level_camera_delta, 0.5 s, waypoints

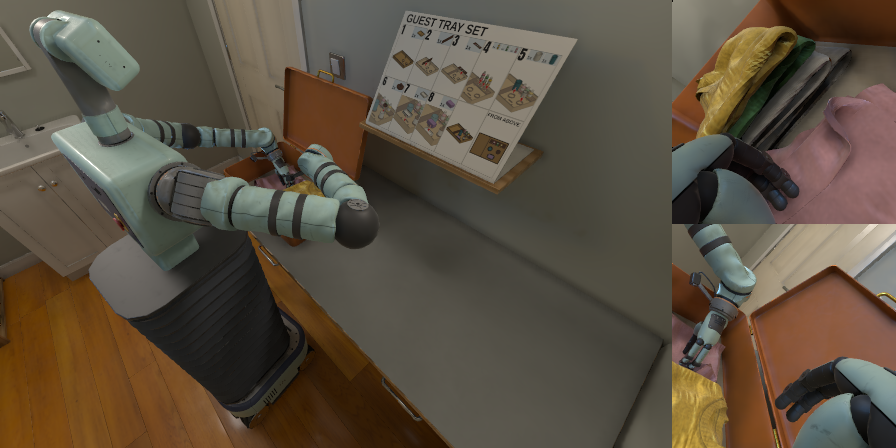R -109 605 808, -2 97 26, -8 -26 96, 50, tips 12 8 105, 18 70 106, 3 70 106. L -269 813 1028, 3 100 -4, -67 5 74, 22, tips 13 -22 104, 18 -57 105, 3 -57 105. Base. Camera 836, -5 72 69, 100 7 0

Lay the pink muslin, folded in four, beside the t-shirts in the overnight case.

R500500500500500500501t500500500i500500500m500500500 L499503500500500500500t500500500i500500500m500500500 B500500500
